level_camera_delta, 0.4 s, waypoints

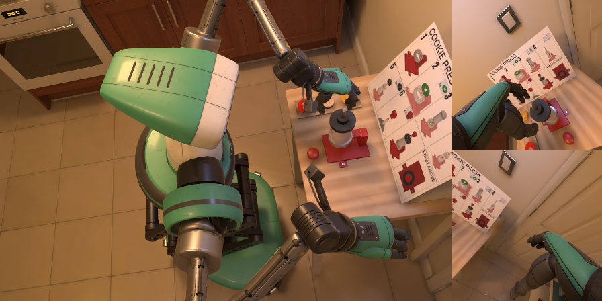R 126 844 201, 0 100 0, 100 0 10, 96, tips 15 -12 123, 21 106 124, 4 106 125, -13 107 122, -28 104 102. L 118 957 578, 1 100 -1, -99 1 -16, 54, tips 15 -13 125, 24 -81 125, 6 -81 125, -10 -41 66, -22 -38 60. Base. Camera 1224, -16 88 44, 98 18 0

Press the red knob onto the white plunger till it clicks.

R500500500 L478517491501401499501t500500501m500500500r500500500l500500500
